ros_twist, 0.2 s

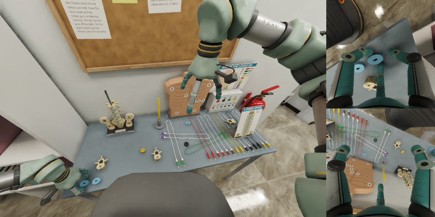R 432 -133 1220, 0 0 -100, 0 100 0, 142, tips 0 -82 147, 71 41 147, -71 41 147. L 254 426 795, 0 0 -100, -13 99 0, 42, tips 0 28 147, 25 -15 147, -25 -15 147. Base. Camera 107 0 1470, 72 -1 -69, -2 -100 0

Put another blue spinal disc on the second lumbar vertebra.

right_twist: {linear: {x: 0.000, y: 0.000, z: 0.000}, angular: {x: 0.00, y: 0.00, z: 0.00}}
right_gripper: {position: 0.142}
right_thumb: {thumb_x: 0.000, thumb_y: 0.000, thumb_z: 0.000}
right_index: {index_x: 0.000, index_y: 0.000, index_z: 0.000}
right_middle: {middle_x: 0.000, middle_y: 0.000, middle_z: 0.000}
left_twist: {linear: {x: 0.000, y: 0.000, z: 0.000}, angular: {x: 0.00, y: 0.00, z: 0.00}}
left_gripper: {position: 0.032}
left_thumb: {thumb_x: 0.000, thumb_y: -0.006, thumb_z: -0.011}
left_index: {index_x: -0.011, index_y: 0.006, index_z: -0.011}
left_middle: {middle_x: 0.011, middle_y: 0.006, middle_z: -0.011}
cmd_vel: {linear: {x: 0.000, y: 0.000}, angular: {z: 0.00}}
